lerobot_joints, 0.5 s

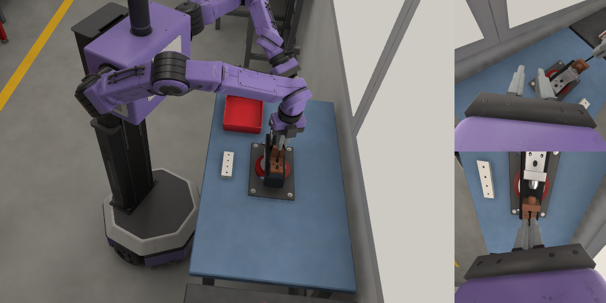R joints 129 -4 38 65 -3 -85 112, 575 -19 1066, 1 0 -100, 76 65 1, 4. L joints 103 77 79 132 40 54 35, 537 206 1080, 76 -29 -58, -36 -93 0, 26. Torso joints 773. Base. Camera 761 -841 1980, -26 59 -76, 87 48 7
{"right_j1.pos": 129.3, "right_j2.pos": -3.9, "right_j3.pos": 37.8, "right_j4.pos": 64.9, "right_j5.pos": -3.1, "right_j6.pos": -85.1, "right_j7.pos": 112.1, "right_grip.pos": 5, "left_j1.pos": 102.9, "left_j2.pos": 77.3, "left_j3.pos": 78.8, "left_j4.pos": 132.2, "left_j5.pos": 40.3, "left_j6.pos": 54.2, "left_j7.pos": 35.3, "left_grip.pos": 27, "t1.pos": 773.3, "forward.pos": 0.0, "left.pos": 0.0, "turn_left.pos": 0.0}

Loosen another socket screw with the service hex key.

{"right_j1.pos": 120.7, "right_j2.pos": 3.5, "right_j3.pos": 54.4, "right_j4.pos": 64.0, "right_j5.pos": -19.1, "right_j6.pos": -93.5, "right_j7.pos": 46.5, "right_grip.pos": 0, "left_j1.pos": 102.9, "left_j2.pos": 77.2, "left_j3.pos": 78.8, "left_j4.pos": 132.2, "left_j5.pos": 40.4, "left_j6.pos": 54.2, "left_j7.pos": 35.3, "left_grip.pos": 27, "t1.pos": 773.3, "forward.pos": 0.0, "left.pos": 0.0, "turn_left.pos": 0.0}
